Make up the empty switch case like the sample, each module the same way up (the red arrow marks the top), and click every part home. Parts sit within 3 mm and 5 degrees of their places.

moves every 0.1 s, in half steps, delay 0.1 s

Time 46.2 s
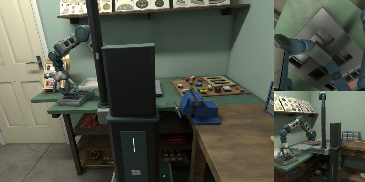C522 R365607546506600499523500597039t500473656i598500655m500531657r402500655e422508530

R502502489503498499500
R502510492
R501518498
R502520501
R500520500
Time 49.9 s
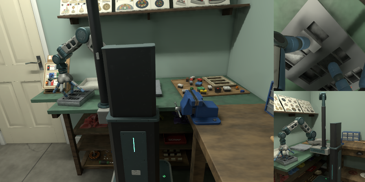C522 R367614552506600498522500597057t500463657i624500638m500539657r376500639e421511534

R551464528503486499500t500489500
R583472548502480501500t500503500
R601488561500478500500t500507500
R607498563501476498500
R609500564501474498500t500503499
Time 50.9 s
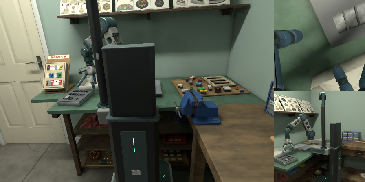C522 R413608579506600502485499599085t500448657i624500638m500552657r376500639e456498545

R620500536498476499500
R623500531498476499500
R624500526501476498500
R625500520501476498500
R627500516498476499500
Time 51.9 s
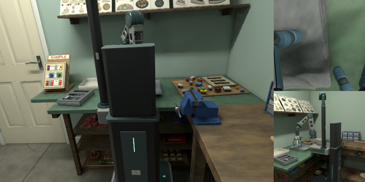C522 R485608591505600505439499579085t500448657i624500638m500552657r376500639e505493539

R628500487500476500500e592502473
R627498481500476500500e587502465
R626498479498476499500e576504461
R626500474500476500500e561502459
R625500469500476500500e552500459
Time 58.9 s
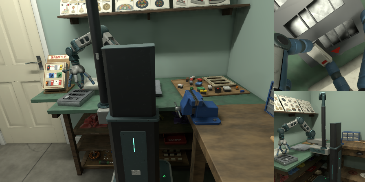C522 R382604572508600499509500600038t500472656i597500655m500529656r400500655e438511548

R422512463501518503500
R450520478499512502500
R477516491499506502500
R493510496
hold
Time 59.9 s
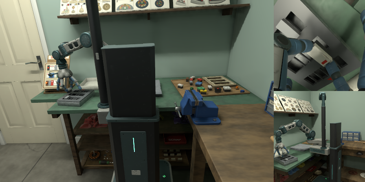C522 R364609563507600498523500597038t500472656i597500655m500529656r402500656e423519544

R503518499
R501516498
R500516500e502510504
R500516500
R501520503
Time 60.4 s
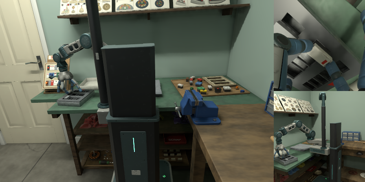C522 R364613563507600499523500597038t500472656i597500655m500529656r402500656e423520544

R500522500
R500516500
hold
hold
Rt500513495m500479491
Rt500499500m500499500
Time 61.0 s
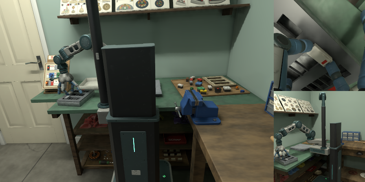C522 R364617563507600499523500597038t500472656i597500655m500529656r402500656e422522544

Rt500498500m500502500
Rt500497500m500504500
Rt500498500
Rt500498500i502500499m500503500r498500499
Rt500498500i503500498m500503500r497500498
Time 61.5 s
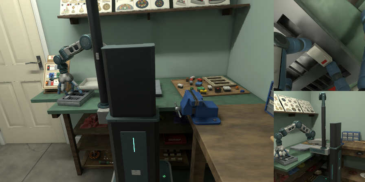C522 R364617563507600499523500597044t500469656i597500655m500532656r402500656e422522544

Rt500498500
R502490501t500498501i502500499m500503501r498500499
R502472504t500498501m500503501
R505468519t500498501i509500495r492500496
R511482541i514500492r487500492
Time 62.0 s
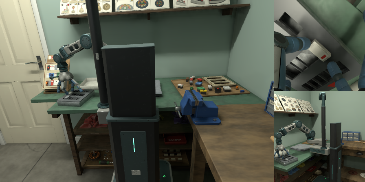C522 R364613564507600499523500597050t500466657i601500653m500535657r399500654e423521544

R511500544t500498501i518500489m500501501r486500491
R506510525i514500491r487500491
R500516504i509500493r490500492
R498520499i505500495r492500493
R502520501r495500496
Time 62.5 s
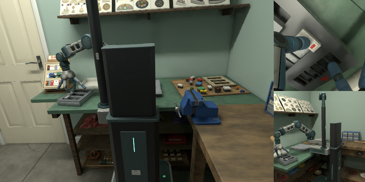C522 R365613571507600498523500597052t500465657i621500641m500536658r380500642e424522548

R501520503t500497501
R501518503503502499500
Rt500496502
hold
R499506502t500482502m500513500
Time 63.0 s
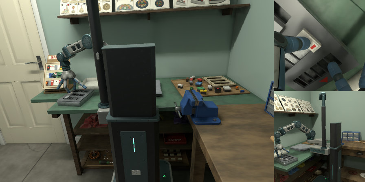C522 R365614571505600497522502597052t500465656i623500639m500536658r376500638e424522549

R499488502t500475502m500516500
R517468503504494498500t500474501
R551450511504484498500t500492500
R585458524501474498500t500504500i501500499
R609482531499468497500t500508500
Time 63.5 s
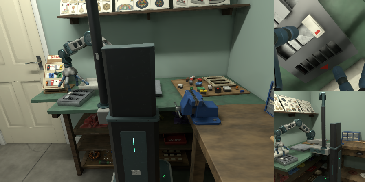C522 R373606573507600500515499599092t500441658i623500639m500552658r376500639e429517548

R620496533499464497500
R624498533499462497500
R627498533500464496500
R626500530500464496500
R625500527500464496500
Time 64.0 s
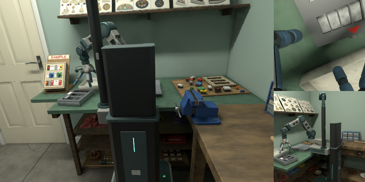C522 R406605582508600502480499598086t500448658i624500638m500552658r376500639e453505551

R627500525499464497500
R627500521499464497500
R629500517502464497500
R628498515502464497500
R627498512500464496500
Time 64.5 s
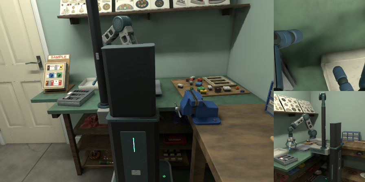C522 R440605588508599507448499585085t500448658i624500638m500552658r376500639e478498549

R627500512500464496500
R627500512501464498500
R627500512501464498500
R629500513502464497500
R629500513502464497500
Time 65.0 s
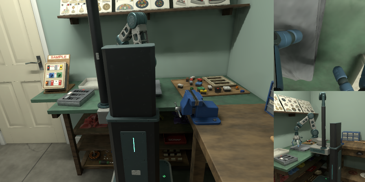C522 R475605592507599510422499562085t500448658i624500638m500552658r376500639e502494542

R629500513501464498500
R628500515501462498500
R627500516502462497500e563502479
R627500516504464498500
R628500515503464499500
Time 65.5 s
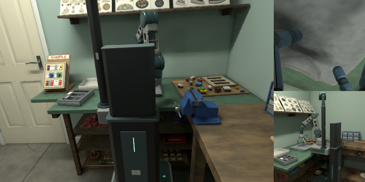C522 R510605596504599514405500531085t500448658i624500638m500552658r376500639e520494535

R628500515503464499500
R628500515503464499500
R630500511503464499500
R629500509503464499500
R629500506503464499500
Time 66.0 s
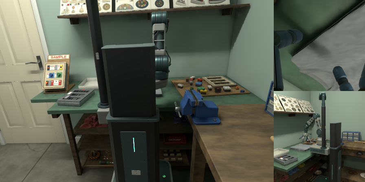C522 R545605600499599516400499496085t500448658i624500638m500552658r376500639e535496534

R631500502503464499500
R631500498503464499500
R629500494503464499500
R628500491503464499500
R630500488504464500500
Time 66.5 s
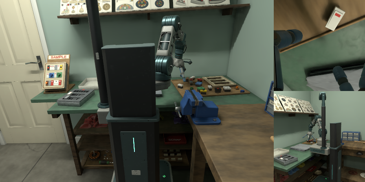C522 R584605600492598516409499459085t500448658i624500638m500552658r376500639e557504536

R629500485504464500500
R629500485503464499500
R624506487503464499500
R618514488502466501500
R592528489502472501500
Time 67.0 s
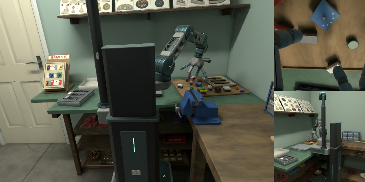C522 R618606596485598514428499430086t500448658i624500638m500552658r376500639e580522539

R551548495503484499500
R518544501501494498500
R502524504
R500508504501500498500
hold
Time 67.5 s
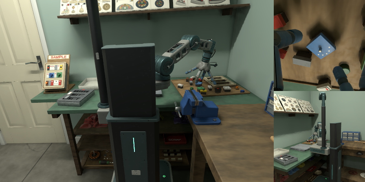C522 R625615595484598514434500424086t500448658i624500638m500552658r376500639e585532541

hold
hold
R498518499t500506500m500494500
R498534499t500512500m500488500
R497532501t500513500m500488500
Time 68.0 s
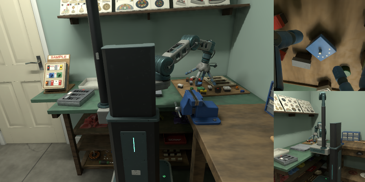C522 R625618595484598514434500424079t500451658i624500638m500549658r376500639e585532541

R499518502t500513500m500487500
R500508500500502500500t500513500m500487500
Rt500506500m500488500
Rt500506500m500494500
Rt500504499m500496499
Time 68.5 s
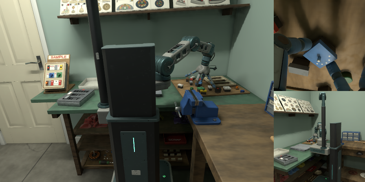C522 R625621595484598514434500425043t500469658i624500638m500531658r376500639e586534541

Rt500511495i498500502m500486494r502500502
Rt500517492i494500505m500476488r505500505
R500496500t500514493i493500506m500477489r507500506
R500486500t500515494i493500506m500475488r508500506
R500476500t500517492i493500505m500472485r507500506
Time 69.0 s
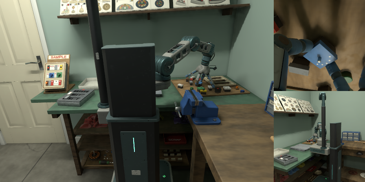C522 R625621595484598514434500425039t500472656i619500643m500530657r382500643e585534541

R500460500t500519491i493500505m500469483r507500505
R495446501i493500505r507500505
R469434505500510500500t500520491i493500505m500468483r506500504
R436434511499520502500i493500505m500468482r505500503
R403456515499528502500i495500503r504500502
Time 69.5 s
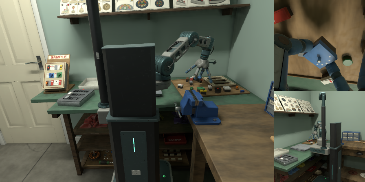C522 R620607596485598515430500429039t500472656i608500651m500530657r392500651e582527540

R383486517500534500500i499500501r503500502e424424483
R375498520498536499500i501500499r504500502e420436486
R376498518497536501500i501500499r504500502
R373500519499536502500i502500498r502500501
R373500516500536500500i501500499r503500501
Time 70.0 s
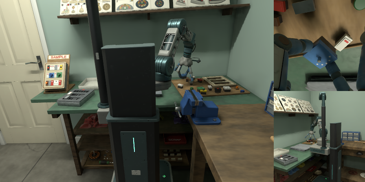C522 R585604602491598519409500458039t500472656i606500652m500530657r398500654e558505536

R373498511500536500500i497500502
R374498510499536502500i494500503r503500501
R374500505499536502500i496500502r503500501
R373500502500536500500
R372500497499536502500i497500501
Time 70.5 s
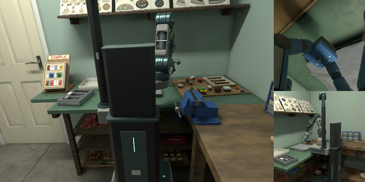C522 R554604603498598521401500489039t500472656i602500654m500530657r402500655e543498534

R372500492497536501500
R373500491497536501500i496500502
R373498488500536500500
R375500485500536500500
R376500483499536502500
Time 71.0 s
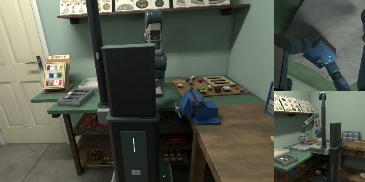C522 R520604601505598521403500523039t500472656i598500656m500530657r403500656e526494533

R376500483499536502500
R375500480498536499500
R373500479498536499500e442504528
R373500479499536502500
R377500477499536502500
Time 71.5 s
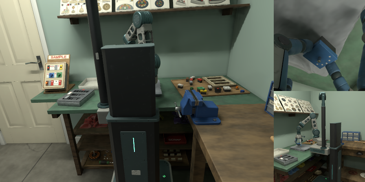C522 R486604595512598517416500555039t500472656i598500656m500530657r403500656e511494538

R374500477500536500500
R374500477500536500500
R378500475499538502500
R378500475499536502500
R376500474500536500500
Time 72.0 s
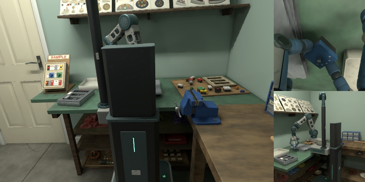C522 R452604588517598512440500580039t500472656i598500656m500530657r403500656e488496545

R376500471500536500500
R378500470502536501500
R380500467501536503500
R380500464499536502500
R381500463500536500500
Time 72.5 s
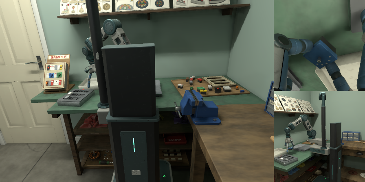C522 R419604580520598506471500596039t500472656i598500656m500530657r403500656e462502547

R383502459500536500500
R383500455501536503500
R385500456501536503500
R387500455501534503500m500467481
R397502458500532500500
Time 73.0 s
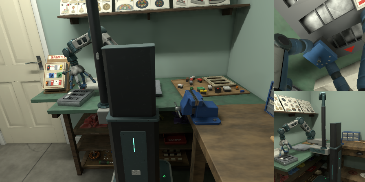C522 R387604568521598499506500600039t500472656i598500656m500530657r403500656e437511546

R423514469500526500500
R453524482501518503500e464534502
R479520492
R496510500499502502500
hold
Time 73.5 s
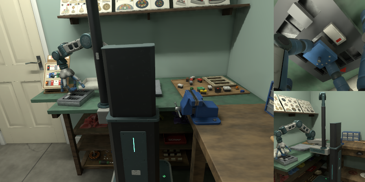C522 R372608561521598495523500597039t500472657i598500656m500529657r403500656e423520544

hold
R502500501501500503500
hold
R500500500500500500500
hold
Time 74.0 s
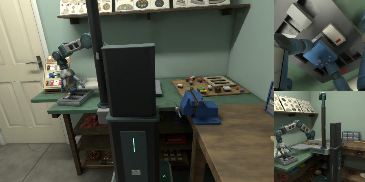C522 R372608561520598495523500597039t500472657i598500656m500529657r403500656e423520544

hold
R503506499503500499500
R503516499
R501518498503498499500
R500516500
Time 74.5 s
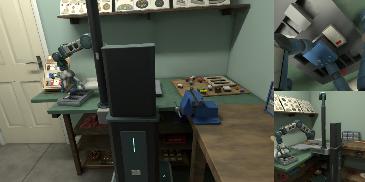C522 R372611561521598497523499597039t500472657i598500656m500529657r403500656e423521543

R501516498
R502518501
R500520500
R503524499
hold
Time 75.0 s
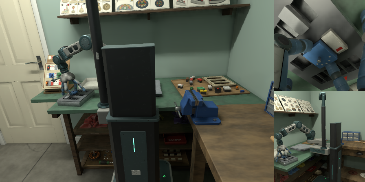C522 R372616561521598497522498597039t500472656i598500656m500529657r403500656e421523544

R502504501
Rm500465479
hold
Rt500516493m500472485
Rt500506498m500490496
Rt500499500m500501500
Rt500497500m500503500
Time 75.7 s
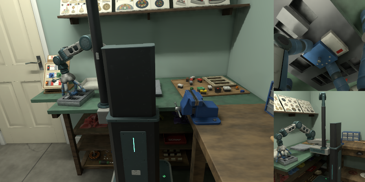C522 R372616561520598497522499597041t500472656i598500656m500531657r403500656e421523544

Rt500495500m500504500
hold
R500502500500500500500t500496501i502500499m500503500r498500499
Rt500496501m500503500
R500498500t500496501m500503500
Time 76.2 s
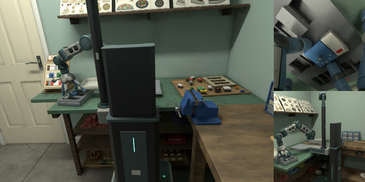C522 R372616561520598497523499597048t500468656i599500655m500535657r402500655e422523544

R501474503t500495501
R503452511t500497501m500500501
R508460535i512500493r489500494
R512486555i515500491r482500489
R510508543i515500491
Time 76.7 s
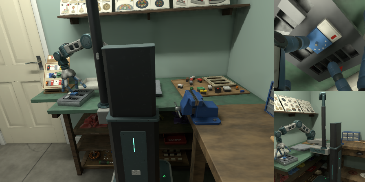C522 R373609566520598497522499597054t500464657i605500652m500536658r396500652e423521545

R505516515i514500490r488500492
R501518498i510500492m500501500r492500494
R500520500i507500494r493500494
R501520503t500498501
hold
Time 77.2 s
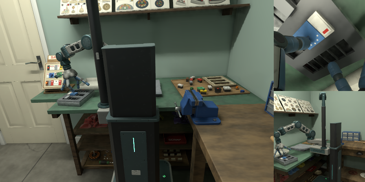C522 R374611570520598496522500598053t500465656i623500639m500537658r378500640e423523548

Rt500497502
hold
R500514500t500490503m500506500
R502500501t500478502m500515500
R508482502t500475502i501500499r499500500
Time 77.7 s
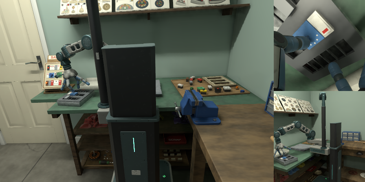C522 R374611571520598495522500597068t500455658i623500639m500542658r377500638e424523548

R537468508504496500500t500489499
R575468518502490501500t500501499
R602482527501486503500t500505499
R614494532501484503500t500504500
R621498531500484500500
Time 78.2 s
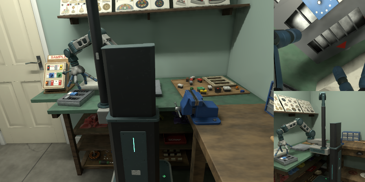C522 R391606575519598499514499599086t500447657i624500638m500551658r376500638e436513549

R622498530500486500500
R621500527499486502500
R623500523499486502500
R622500521500486500500
R622498518500484500500
